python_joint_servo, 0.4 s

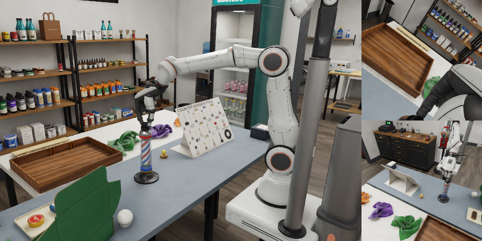R joints -17 5 99 -26 49 11, 648 166 290, -1 1 -100, 100 1 -1, 11, tips 22 44 176, 22 89 177, 10 64 89, -15 61 79, -31 59 72. Torso joints 530. Base. Camera -293 992 714, 63 -71 -32, -75 -66 1
arm.servo_j([-0.295, 0.083, 1.721, -0.460, 0.849, 0.197])
arm.gripper.move(0.011)
arm.move_thumb(0.022, 0.044, 0.176)
arm.move_index(0.022, 0.089, 0.177)
arm.move_middle(0.010, 0.064, 0.089)
arm.move_ring(-0.015, 0.061, 0.079)
arm.move_little(-0.031, 0.059, 0.072)
torso.move(0.530)
base.move(0.000, 0.000, 0.000)

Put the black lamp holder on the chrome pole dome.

arm.servo_j([-0.296, 0.083, 1.731, -0.460, 0.838, 0.205])
arm.gripper.move(0.000)
arm.move_thumb(0.024, 0.057, 0.173)
arm.move_index(0.024, 0.077, 0.174)
arm.move_middle(0.009, 0.064, 0.089)
arm.move_ring(-0.014, 0.061, 0.080)
arm.move_little(-0.030, 0.059, 0.073)
